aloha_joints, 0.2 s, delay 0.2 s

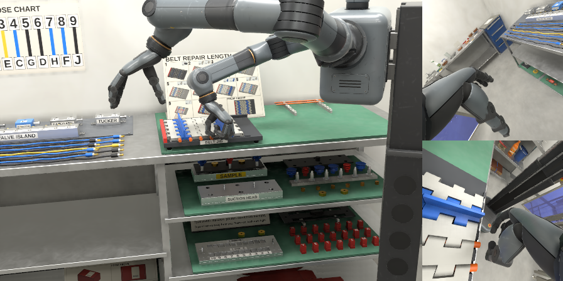R joints 66 38 -77 69 -82 89 35, 511 -74 51, 23 11 -97, -97 -6 -24, 7, tips 17 29 108, 25 63 109, 6 43 75, -13 40 66. L joints 63 107 -59 105 -97 61 -135, 542 404 302, 0 0 -100, -92 -39 0, 96, tips 17 13 122, 29 -106 123, 6 -107 125, -18 -107 121. Torso joints 715. Base. Camera -86 1515 598, 35 -89 -31, -93 -35 -3
[1.108, 1.874, -1.036, 1.833, -1.700, 1.068, -2.358, 1.00, 0.017, 0.013, 0.122, 0.029, -0.106, 0.123, 0.006, -0.107, 0.125, -0.018, -0.107, 0.121, 1.151, 0.663, -1.341, 1.198, -1.424, 1.549, 0.609, 0.08, 0.017, 0.029, 0.108, 0.025, 0.063, 0.109, 0.006, 0.043, 0.075, -0.013, 0.040, 0.066, 0.715, 0.000, 0.000, 0.000]

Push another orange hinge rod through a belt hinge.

[1.108, 1.873, -1.036, 1.832, -1.701, 1.069, -2.358, 1.00, 0.017, 0.013, 0.122, 0.029, -0.106, 0.123, 0.006, -0.107, 0.125, -0.018, -0.107, 0.121, 1.156, 0.876, -1.318, 1.451, -1.401, 1.638, 0.579, 0.04, 0.017, 0.031, 0.107, 0.025, 0.061, 0.109, 0.006, 0.043, 0.075, -0.013, 0.040, 0.066, 0.715, 0.000, 0.000, 0.000]
